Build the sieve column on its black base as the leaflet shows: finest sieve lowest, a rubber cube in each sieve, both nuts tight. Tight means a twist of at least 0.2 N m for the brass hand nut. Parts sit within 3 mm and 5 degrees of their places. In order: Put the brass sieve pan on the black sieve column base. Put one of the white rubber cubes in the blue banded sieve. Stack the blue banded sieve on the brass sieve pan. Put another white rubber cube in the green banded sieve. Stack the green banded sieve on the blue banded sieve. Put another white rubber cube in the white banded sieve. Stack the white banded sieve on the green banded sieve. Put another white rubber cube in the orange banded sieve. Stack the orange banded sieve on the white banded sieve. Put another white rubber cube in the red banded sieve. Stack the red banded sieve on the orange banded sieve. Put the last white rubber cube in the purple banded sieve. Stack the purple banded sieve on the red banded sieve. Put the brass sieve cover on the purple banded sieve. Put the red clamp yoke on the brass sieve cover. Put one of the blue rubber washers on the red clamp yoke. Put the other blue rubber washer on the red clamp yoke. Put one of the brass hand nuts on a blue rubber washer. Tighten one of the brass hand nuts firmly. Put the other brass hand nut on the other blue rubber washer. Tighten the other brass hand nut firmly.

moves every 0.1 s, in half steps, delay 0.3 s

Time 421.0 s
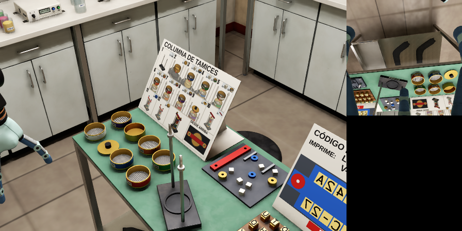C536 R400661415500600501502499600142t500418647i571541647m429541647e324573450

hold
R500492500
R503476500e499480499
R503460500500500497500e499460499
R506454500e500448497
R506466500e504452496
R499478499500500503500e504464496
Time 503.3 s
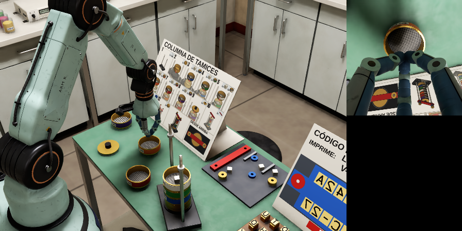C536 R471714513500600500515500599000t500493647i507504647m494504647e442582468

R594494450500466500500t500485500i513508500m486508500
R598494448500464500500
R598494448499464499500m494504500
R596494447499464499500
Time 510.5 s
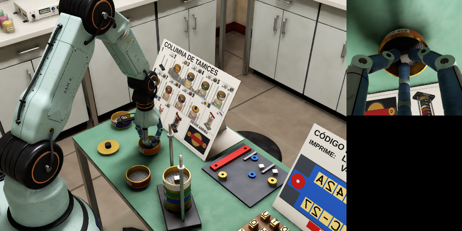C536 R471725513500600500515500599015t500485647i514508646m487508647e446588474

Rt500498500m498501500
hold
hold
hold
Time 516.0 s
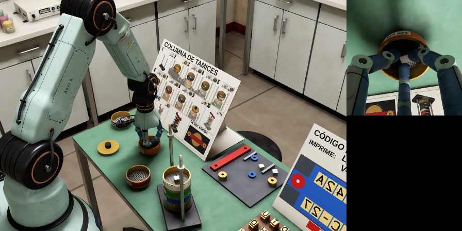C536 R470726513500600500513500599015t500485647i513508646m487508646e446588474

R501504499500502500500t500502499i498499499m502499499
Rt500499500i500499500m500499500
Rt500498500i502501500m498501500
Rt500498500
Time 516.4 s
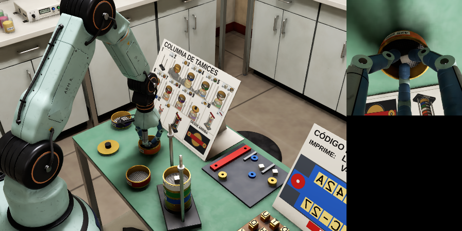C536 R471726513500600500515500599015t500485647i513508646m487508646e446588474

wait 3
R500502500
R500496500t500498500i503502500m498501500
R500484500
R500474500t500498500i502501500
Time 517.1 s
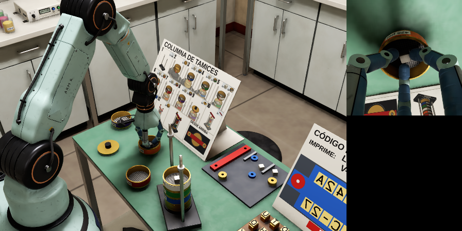C536 R471726513500600500515500599019t500482647i515509646m485509646e446588474

R499472499
R499480499t500488500i510505500m490506500
R500490500t500477500i520511500m479512500
Rt500470500i526515500m473515500
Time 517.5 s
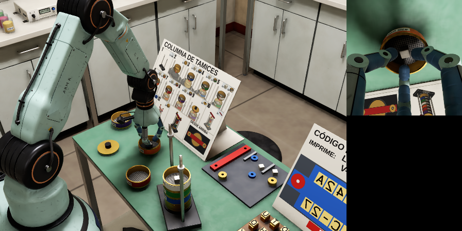C536 R471722513500600500515500599024t500480647i517510646m483510646e445586472

Ri520512500
hold
hold
hold
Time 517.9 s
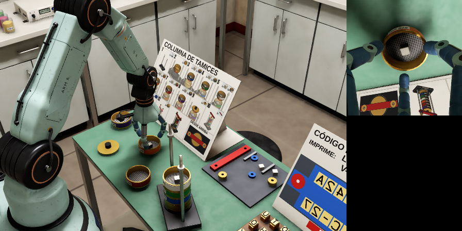C536 R471720513500600500515500599081t500450647i541524647m458524647e444585470

Rm499501500
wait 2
R500504500500486500500
R501506501500472500500
R501510501500466500500
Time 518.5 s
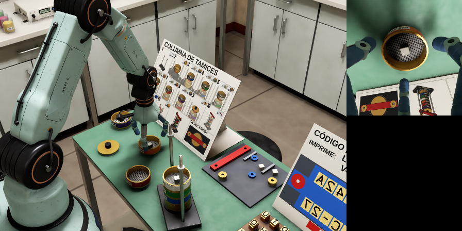C536 R471720513500600500515500599090t500447647i546526646m454526646e444585470

R500516503500466500500
R499526501500478500500
R500530500
R500522500500498500500
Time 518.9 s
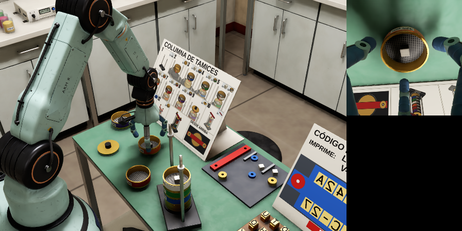C536 R471722513500600500495500600090t500447647i546526646m454526646e444586471

hold
hold
Rt500506500i495497500m505497500
Rt500512500i489494500m511494500
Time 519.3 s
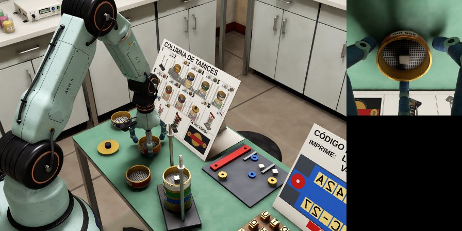C536 R471727513500600500488500599090t500447647i546526646m454526646e446589474

Rt500512500
Rt500501500i498499500m502499500
Rt500504499i493496499m507496499
Rt500510497i487492497m514491497
Rt500514497i483490496m517489496
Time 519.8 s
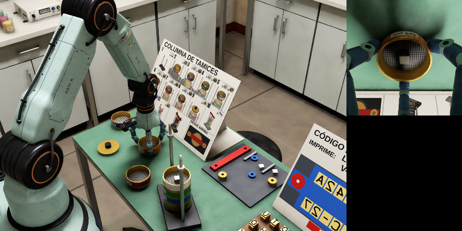C536 R471727513500600500488500599075t500455647i539523647m461523647e446589474

hold
R500494500m516490496
R500470500
R500444494
R498434469500506500500
R497436438500510500500
R493448415500514500500
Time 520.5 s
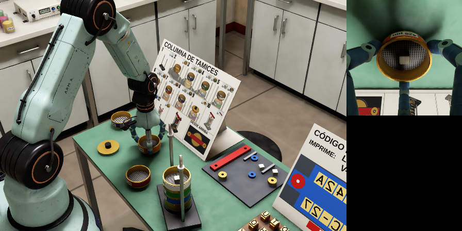C536 R471723513500600500488500599073t500456646i538522646m461522646e444585471

R491458403499516499500
R488464400497516500500
R488468400499516501500
R485470400499516501500
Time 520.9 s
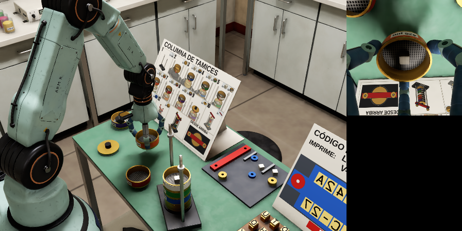C536 R470711502500600501495499600073t500456646i538522646m461522646e440577460

R485470400497516500500
R492468401497516500500
R500464401497516500500
R515460406497516500500
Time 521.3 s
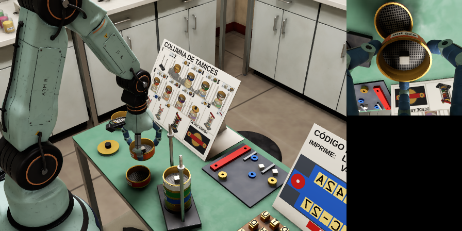C536 R467703477500600501509499600073t500456646i538522646m461522646e430567440

R531458412497514500500
R553462426497514500500
R572468447497514500500
R585480469497512500500
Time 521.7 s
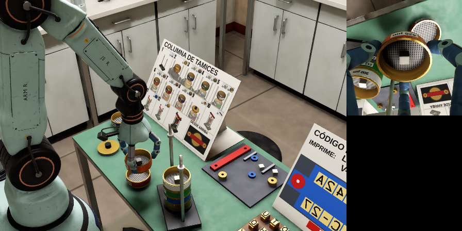C536 R468696459500600501519499598073t500456646i538522646m461522646e422563430

R587490484499510499500
R579496496499506499500
R564500501499504499500
R538500502
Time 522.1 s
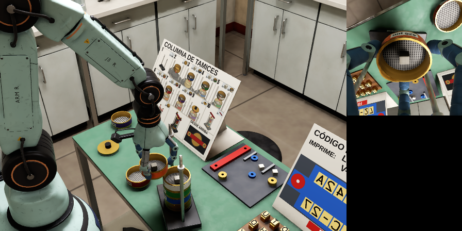C536 R484689446500600501529500596073t500456646i538522646m461522646e427564428

hold
hold
hold
R500516500
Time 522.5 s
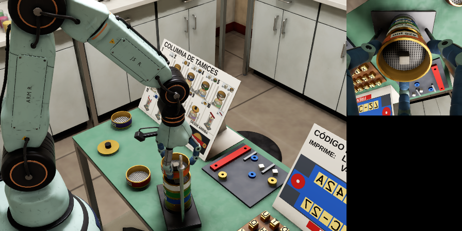C536 R495689446500600500532500595073t500456646i538522646m461522646e433566430

R500532500
R500532500
R500524500t500509499i488493498m512492498
R499512499t500503500i496497500m504497500
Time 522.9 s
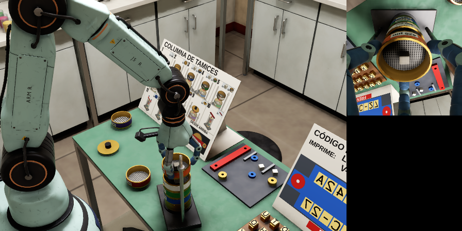C536 R495691446500600500532500595073t500456646i538522646m461522646e436567431

Rt500499500i501501500m499501500
Rt500497500i503502500m498502500
R500502500t500495500i504502500m496502500
Rt500493500i506503500m495503500
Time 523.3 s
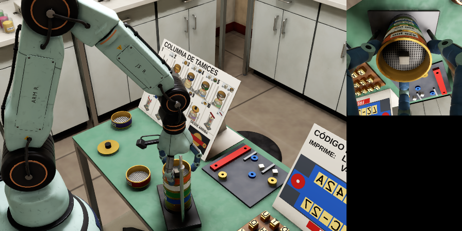C536 R495695446500600500532500595074t500455647i539522647m461522647e438567431

Rt500496500
Ri503501500m498501500
hold
hold
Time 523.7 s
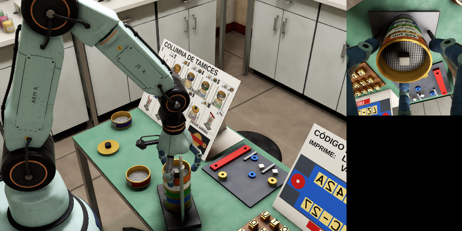C536 R495695446500600500532500595086t500449647i543525647m456525647e438567431

R499472501
R497446506500498500500t500506500i495497500m505497500
R489436525500488500500t500512500i489494500m510494500
R480442546500476500500t500512500m510494500
R481450560500466500500t500512500i489494500m510494500
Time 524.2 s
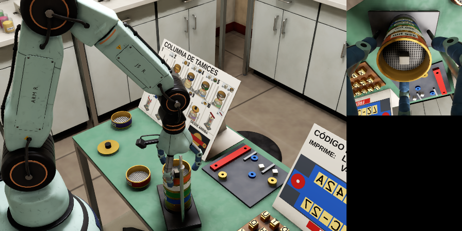C536 R495691446500600500532500595087t500448647i545526647m455526647e433566430

R490460561499464501500t500512500i489494500m511494500
R520480558500464503500t500512500i489494500m511494500
R551502554501466501500t500511500i489494500m511494500
R576522544501470501500t500505500i495497500m505497500
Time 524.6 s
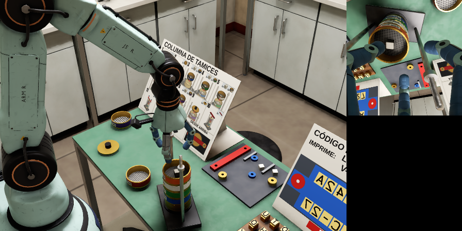C536 R492680455501600500516500599062t500462647i534520647m465520647e426564430

R588534534500474500500t500504500i496498500m505497500
R595540526501476499500t500504499i496498499m504497499
R595542521501476499500t500501500i499500500m501499500
R594544515501478499500i499499500m501500500
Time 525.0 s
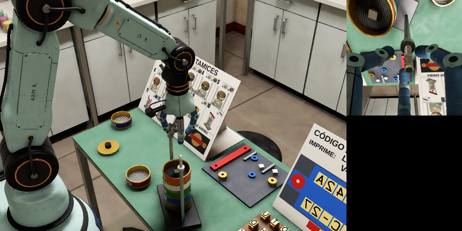C536 R501680467500600500491500600035t500475647i522513647m477513647e436567435

R594546512500478497500
R594548509500476497500
R592548505501476499500
R592550499501476499500
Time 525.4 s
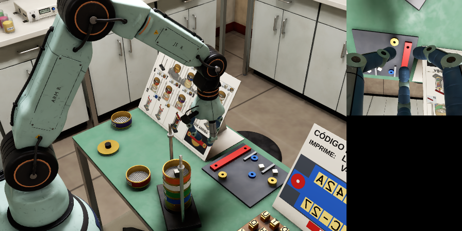C536 R521689472499600500473500596030t500477647i520512646m480511647e454577443

R592552497500474497500
R595554496500474497500
R593552498500476497500
R592552499500476497500
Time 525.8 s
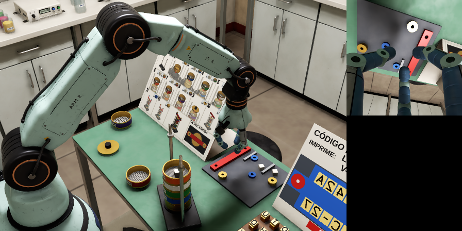C536 R543701473499600500454499589030t500477647i520511647m480512647e475595447

R591550501500476497500
R578542500501480499500
R559532500501484499500
R533518500
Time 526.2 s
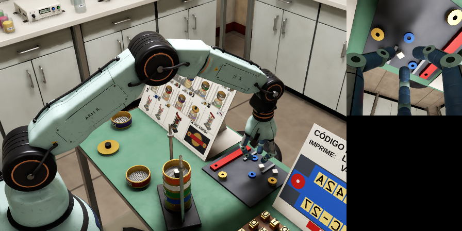C536 R561711473499600500440500580030t500477647i520511647m480512647e486610449

R511506499500498497500
hold
hold
R503520500
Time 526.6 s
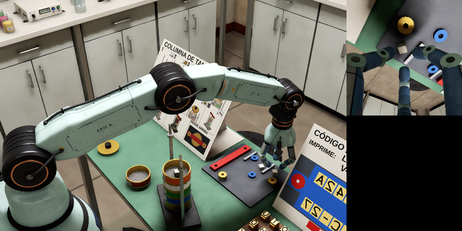C536 R573718474499600500430499572030t500477647i520511647m480512647e494629449

R506538500500502500500
R506540500
R503526500t500502500i499500500m501499500
R499518501t500504498i495498498m505497498
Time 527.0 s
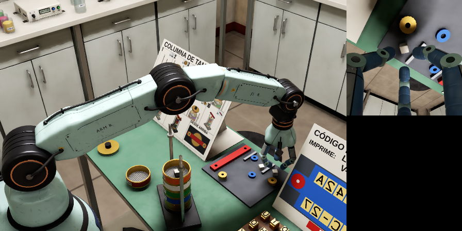C536 R574719474500600500430500572030t500477647i520511647m480512647e494630449

R499512501t500503500i497498500m503498500
R497506503t500503499i497498499m503498499
R497502503t500501501i500500501m500500501
Rt500502499i497498499m503498499
